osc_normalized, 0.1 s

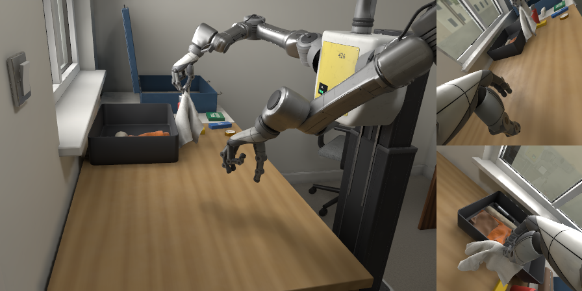R 570 -366 230, -12 -1 -99, 99 7 -12, 0, tips 18 48 132, 25 61 135, 5 56 133, -11 46 60. L 501 243 143, 0 0 -100, -63 77 0, 69, tips 12 -8 134, 25 -93 135, 7 -94 136, -11 -43 71. Base. Camera 791 1065 551, -24 -90 -36, -97 23 5

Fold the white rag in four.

[-0.005, -0.058, -0.003, -0.003, 0.008, -0.035, 1.00, 0.000, 0.000, 0.000, 0.000, 0.000, 0.000, 0.000, 0.000, 0.000, 0.000, 0.000, 0.000, 0.000, 0.000, 0.000, 0.000, 0.000, 0.000, -0.33, 0.000, 0.000, 0.000, 0.000, 0.000, 0.000, 0.000, 0.000, 0.000, 0.000, 0.000, 0.000, 0.000, 0.000, 0.000]
